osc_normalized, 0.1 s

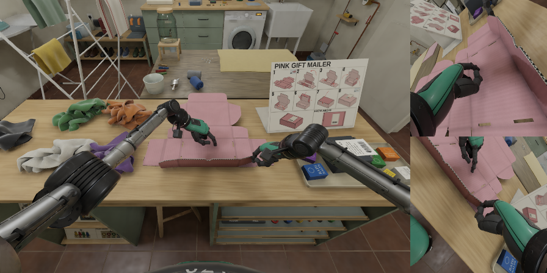R 407 -207 64, -20 -6 -98, 92 32 -21, 0, tips 33 78 94, 27 102 124, 6 40 64, -10 37 59, -22 37 55. L 565 20 11, 0 0 -100, -20 98 0, 0, tips 33 -78 94, 29 -108 122, 6 -40 64, -10 -37 59, -22 -38 54. Base. Head 0 46. Camera 89 -1 572, 68 0 -73, 0 -100 0

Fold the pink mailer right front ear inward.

[0.084, 0.047, 0.004, -0.011, 0.014, 0.088, 1.00, 0.000, 0.000, 0.000, 0.000, 0.000, 0.000, 0.000, 0.000, 0.000, 0.000, 0.000, 0.000, 0.000, 0.000, 0.000, 0.000, 0.000, 0.000, 0.000, 0.000, 0.000, 1.00, 0.000, 0.000, 0.000, 0.000, 0.000, 0.000, 0.000, 0.000, 0.000, 0.000, 0.000, 0.000, 0.000, 0.000, 0.000, 0.000, 0.000, 0.000, 0.000, 0.000]
